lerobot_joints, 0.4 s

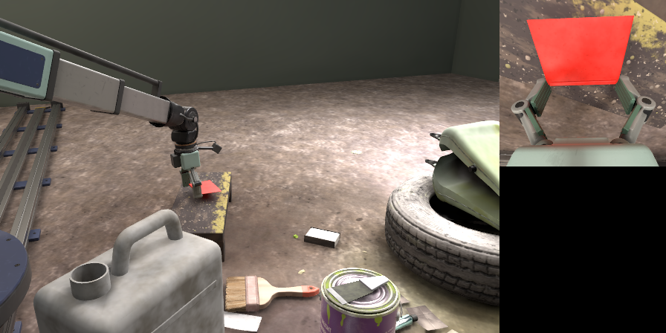R joints -42 67 163 163 -3 -64 36, 601 488 117, 7 0 -100, 12 -99 1, 91. Torso joints 161. Base. Camera 367 -746 654, 30 89 -35, 95 -33 -1
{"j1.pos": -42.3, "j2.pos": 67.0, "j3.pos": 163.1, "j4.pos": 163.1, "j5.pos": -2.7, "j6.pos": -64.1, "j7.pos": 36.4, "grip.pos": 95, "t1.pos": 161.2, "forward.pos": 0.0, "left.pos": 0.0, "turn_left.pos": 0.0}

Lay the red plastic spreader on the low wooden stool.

{"j1.pos": -42.3, "j2.pos": 65.8, "j3.pos": 166.9, "j4.pos": 166.9, "j5.pos": -2.5, "j6.pos": -62.9, "j7.pos": 36.3, "grip.pos": 93, "t1.pos": 161.2, "forward.pos": 0.0, "left.pos": 0.1, "turn_left.pos": 0.0}
